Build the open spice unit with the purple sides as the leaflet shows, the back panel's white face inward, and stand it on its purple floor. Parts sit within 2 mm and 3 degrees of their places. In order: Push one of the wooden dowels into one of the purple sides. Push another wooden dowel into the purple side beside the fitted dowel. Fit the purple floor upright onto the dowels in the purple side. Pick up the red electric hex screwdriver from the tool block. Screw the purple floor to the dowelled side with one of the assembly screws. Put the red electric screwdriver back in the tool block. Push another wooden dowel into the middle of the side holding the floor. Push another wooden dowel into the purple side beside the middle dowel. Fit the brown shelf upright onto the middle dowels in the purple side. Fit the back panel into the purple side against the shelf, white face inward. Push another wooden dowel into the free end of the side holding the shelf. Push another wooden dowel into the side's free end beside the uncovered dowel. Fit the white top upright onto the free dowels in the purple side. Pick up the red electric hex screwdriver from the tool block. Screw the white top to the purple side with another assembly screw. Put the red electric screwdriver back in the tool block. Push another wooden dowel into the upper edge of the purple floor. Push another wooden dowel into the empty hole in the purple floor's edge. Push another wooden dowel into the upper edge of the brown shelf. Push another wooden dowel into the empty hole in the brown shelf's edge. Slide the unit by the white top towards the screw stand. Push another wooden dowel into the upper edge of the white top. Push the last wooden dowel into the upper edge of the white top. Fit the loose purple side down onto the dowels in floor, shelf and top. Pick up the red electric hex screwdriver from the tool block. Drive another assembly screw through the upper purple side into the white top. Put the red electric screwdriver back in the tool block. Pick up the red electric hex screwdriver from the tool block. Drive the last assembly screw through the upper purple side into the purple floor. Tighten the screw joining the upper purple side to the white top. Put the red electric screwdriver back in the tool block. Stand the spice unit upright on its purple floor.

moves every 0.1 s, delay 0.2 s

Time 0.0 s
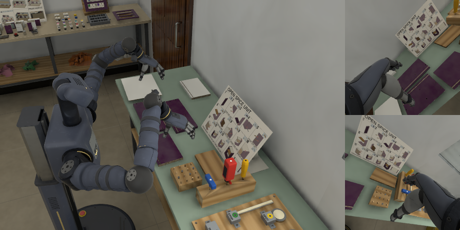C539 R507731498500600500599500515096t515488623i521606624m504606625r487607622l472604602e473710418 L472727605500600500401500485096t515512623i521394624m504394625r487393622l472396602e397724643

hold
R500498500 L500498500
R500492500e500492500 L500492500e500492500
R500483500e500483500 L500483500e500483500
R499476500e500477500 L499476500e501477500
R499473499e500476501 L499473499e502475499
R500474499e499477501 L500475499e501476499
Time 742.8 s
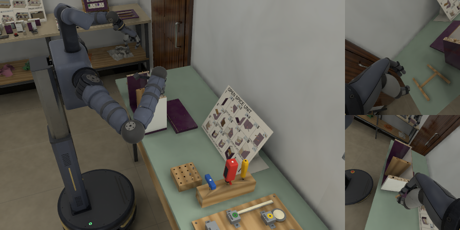C539 R476737569491599489496511599000t515534625i516553626m506544572r490540565l478539558e464711480 L434734710500600500401500486036t515479624i523428625m506428625r490460566l478461560e332696719

R478491549501498500500
R477498549502498499500
R476503549503498498500
R475505548504498498500
R476505548504498498500
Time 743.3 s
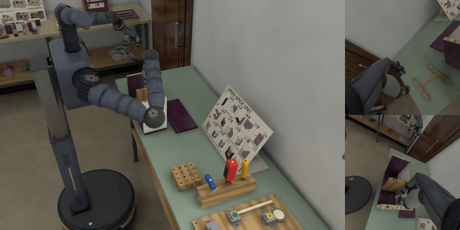C539 R464729597491599489494511599000t515534625i516553626m506544572r490540565l478539558e482714508 L434734710500600500401500486036t515479624i523428625m506428625r490460566l478461560e332696719

R476506548503497497500
R476506548503497497500
R476506548504498498500
R476506548504498498500e498498550
R476506548504498497500e496496548
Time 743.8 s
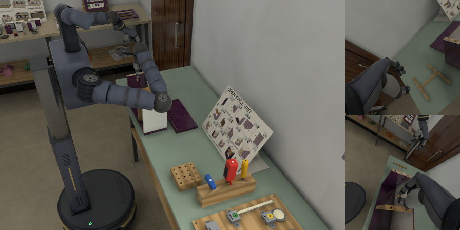C539 R450732623496600494489506599000t515534625i516553626m506544572r490540565l478539558e488715537 L434734710500600500401500486036t515479624i523428625m506428625r490460566l478461560e332696719

R476507547504498497500e494493545
R482513536503498498500e493498533
R490519522
R496516509
R500507501501500500500
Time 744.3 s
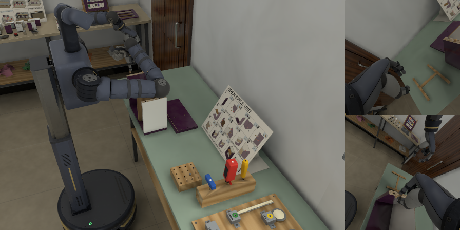C539 R438737648500600499485501599000t515534625i516553626m506544572r490540565l478539558e485713561 L434734710500600500401500486036t515479624i523428625m506428625r490460566l478461560e332696719

hold
hold
hold
hold
hold
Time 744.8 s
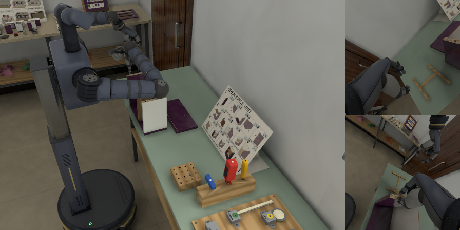C539 R437741650500600500485500599000t515534625i516553626m506544572r490540565l478539558e484716563 L434734710500600500401500486036t515479624i523428625m506428625r490460566l478461560e332696719

hold
hold
hold
hold
R501503502t501504499i500501499r500501499
R502507503i500501499
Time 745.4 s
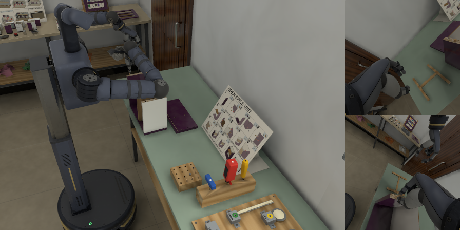C539 R437741650500600500485500599000t515534625i516553626m506544572r490540565l478539558e484716563 L434734710500600500401500486036t515479624i523428625m506428625r490460566l478461560e332696719

R501508502i500501499m500500499
R500507500i500501499
Ri500501499l501500499
Ri500501499
R500495500
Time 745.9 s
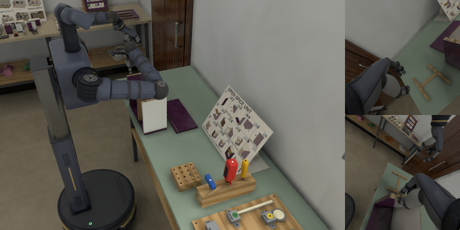C539 R437744651500600500485500599000t515534625i516553626m506544572r490541564l478539558e484718563 L434734710500600500401500486036t515479624i523428625m506428625r490460566l478461560e332696719

R500490499
R499491499
hold
hold
hold
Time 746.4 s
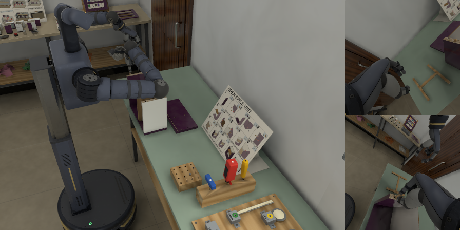C539 R437741651500600500485500599000t515534625i516553626m506544572r490541564l479539557e484716563 L434734710500600500401500486036t515479624i523428625m506428625r490460566l478461560e332696719

R501505501
R501509502
R500510501
R500508500
hold
hold
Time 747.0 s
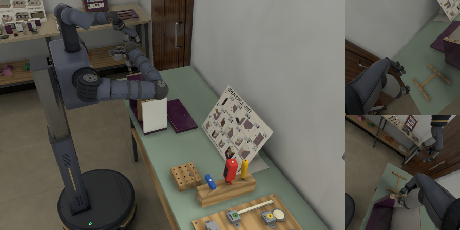C539 R437744651500600500485500599000t515533625i516552626m506544572r490541564l479539557e484718563 L434734710500600500401500486036t515479624i523428625m506428625r490460566l478461560e332696719

R500497500
R500493500
R499491500
R499490500
hold
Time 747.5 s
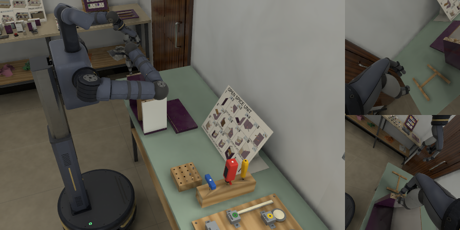C539 R437744651500600500485500599000t515534625i516552626m506544572r490541564l479539557e484718563 L434734710500600500401500486036t515479624i523428625m506428625r490460566l478461560e332696719

R500498500t500506500i500499500
hold
Rt500505500
hold
Rt500504499i500498499
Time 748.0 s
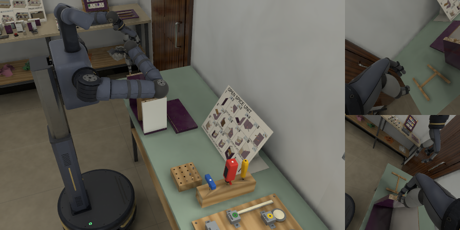C539 R437742651500600500485500599000t515538625i517551625m506544572r490541564l479539557e484716563 L434734710500600500401500486036t515479624i523428625m506428625r490460566l478461560e332696719

hold
Rt500500499i500501500m500500501l500500501
Rt500494500i499507501m500500502r500499501
Rt500491500i499510500r500500502l500500502
Rt500491500i499510499m500500502r500500502
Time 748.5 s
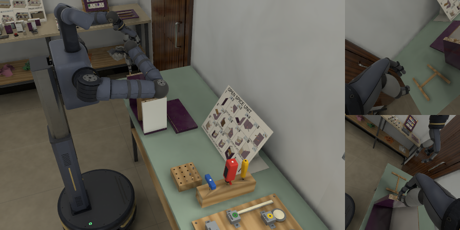C539 R437741651500600500485500599000t515540624i516553626m506544572r490541564l479539558e484716564 L434734710500600500401500486036t515479624i523428625m506428625r490460566l478461560e332696719

Ri499506499
hold
hold
R500499499
R500496495
R501495490
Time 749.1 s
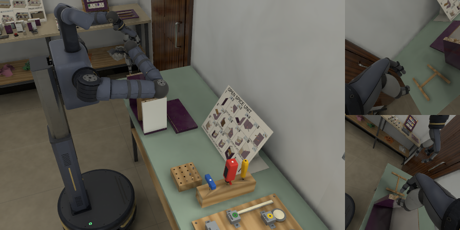C539 R437742651500600500485500599008t515530624i515562625m506544575r490541566l479539560e484716563 L434734710500600500401500486036t515479624i523428625m506428625r490460566l478461560e332696719

R501498488
R501503490
R500508494
R500511497
R500512499499500500500
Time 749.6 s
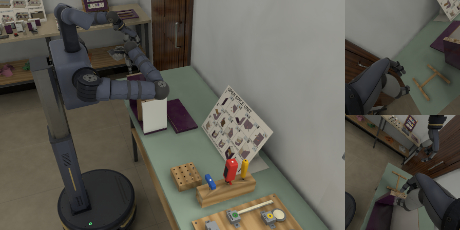C539 R438741647500600500485500599008t515530624i515562625m506544575r490541566l479539560e485716560 L434734710500600500401500486036t515479624i523428625m506428625r490460566l478461560e332696719

R500514499
R500514498498499500500
R500512497i500501501
R500509497497500501500
hold
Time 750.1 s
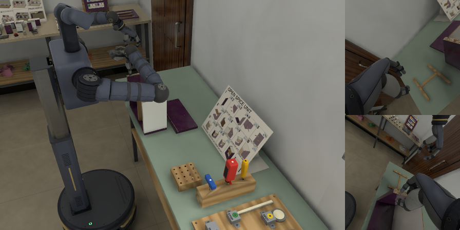C539 R438745647500600500485500599008t515530624i515563625m506544575r490541566l479539560e485719558 L434734710500600500401500486036t515479624i523428625m506428625r490460566l478461560e332696719

hold
R500491499499500500500
R502474497500500499500
R511468485501501499500i500499500
R519474469500502500500
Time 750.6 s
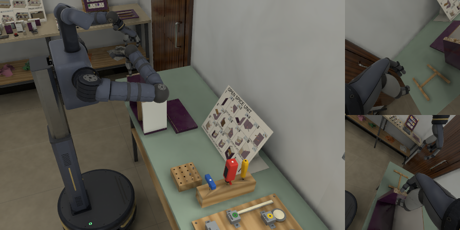C539 R438744646499600499485501599009t515530624i515564626m506544575r490541566l479539560e485719559 L434734710500600500401500486036t515479624i523428625m506428625r490460566l478461560e332696719

R525481459500503500500
R527485455
R528487455500502500500
R527487456499503500500e498493447
R526488457499503500500e494493448
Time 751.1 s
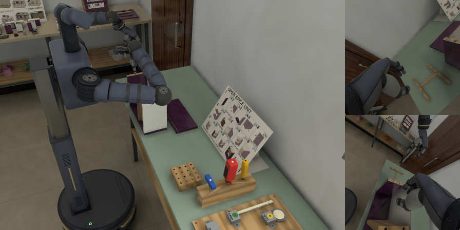C539 R448731631500600501488499599008t515530624i515564626m506544574r490541566l479539560e488713542 L434734710500600500401500486036t515479624i523428625m506428625r490460566l478461560e332696719

R527490456499502500500e490496446
R528495455499502501500
R528501454500503501500
R527509456500503500500
R526516457499502500500
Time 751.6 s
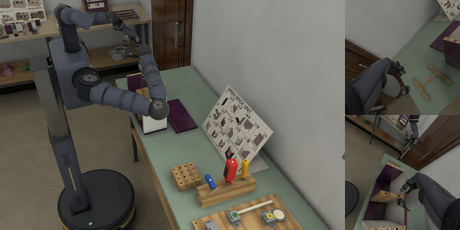C539 R463726607500600500493500600008t515530624i515564626m506544574r490541566l479539560e484711513 L434734710500600499401500486036t515479624i523428625m506428625r490460566l478461560e332696719

R525521459499502500500
R525523459500503500500
R526524459500503500500
R526524459
R525524460499502500500
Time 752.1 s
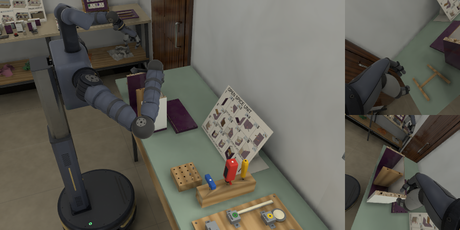C539 R477735584500600501498499600008t515530624i515564626m506544574r490541566l479539560e469713486 L434734710500600499401500486036t515479624i523428625m506428625r490460566l478461560e332696719

R525524460499503500500
R525524460500503500500
R525524459500502500500
R525524459500502500500
R525524459500503500500
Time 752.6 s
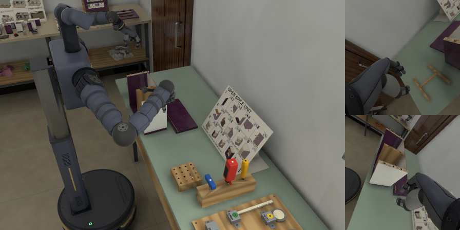C539 R492748562500600501503499600008t515530624i515564626m506544574r490541566l479539560e453707471 L434734710500600500401500486036t515479624i523428625m506428625r490460566l478461560e332696719

R525524460
R525524460499502499500
R525524460499503499500
R525524459
R525524459500502500500
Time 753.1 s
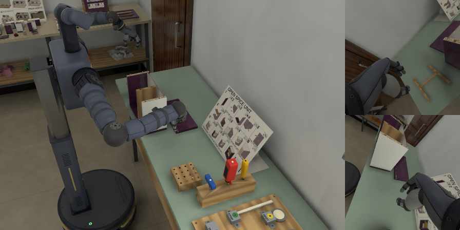C539 R505761540500600501507499600008t515530624i515564626m506544574r490541566l479539560e446703467 L434734710500600500401500486036t515479624i523428625m506428625r490460566l478461560e332696719

R525524460500503500500
R525524460
R525524460499502500500e512512508
R525524460499503500500
R525523461
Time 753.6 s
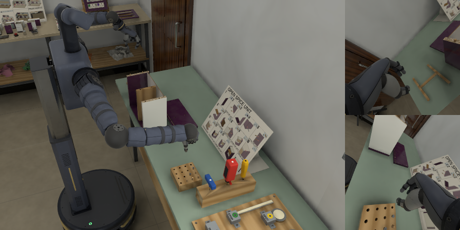C539 R519774518500600501511499599008t515530624i515564626m506544574r490541566l479539560e448707468 L434734710500600500401500486036t515479624i523428625m506428625r490460566l478461560e332696719

R518526471500502500500
R511525483
R504516493
R501505498499500499500
hold
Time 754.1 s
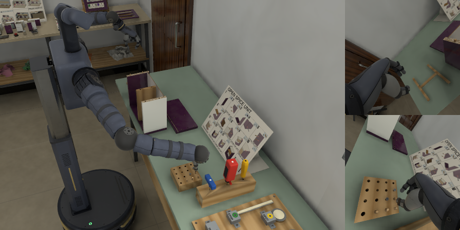C539 R530787501499600501515499599008t515530624i515564626m506544574r490541566l479539560e456716474 L435734710500600500401500486036t515479624i523428625m506428625r490460566l478461560e332696719

hold
hold
R500500500
hold
hold
